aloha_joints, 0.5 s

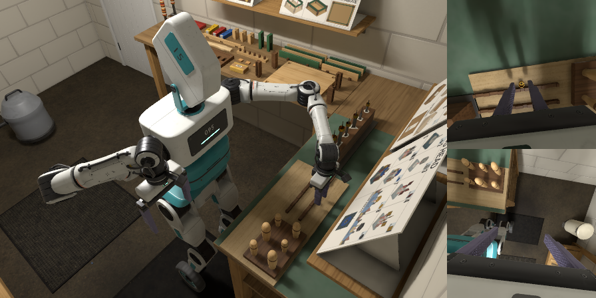R joints -4 118 43 115 133 -108 43, 290 -325 346, 0 0 -100, 1 -100 0, 128. L joints 90 34 -97 83 -89 84 50, 527 184 54, 0 0 -100, 0 -100 0, 36. Torso joints 382. Base. Camera 855 -606 1182, -52 48 -71, 75 65 -10
[1.578, 0.590, -1.687, 1.454, -1.549, 1.463, 0.865, 0.28, -0.074, 2.055, 0.751, 2.005, 2.322, -1.878, 0.757, 1.00, 0.382, 0.000, 0.000, 0.000]

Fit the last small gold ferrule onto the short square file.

[1.548, 0.590, -1.696, 1.448, -1.571, 1.432, 0.865, 0.28, -0.075, 2.055, 0.751, 2.005, 2.322, -1.878, 0.757, 1.00, 0.382, 0.000, 0.000, 0.000]
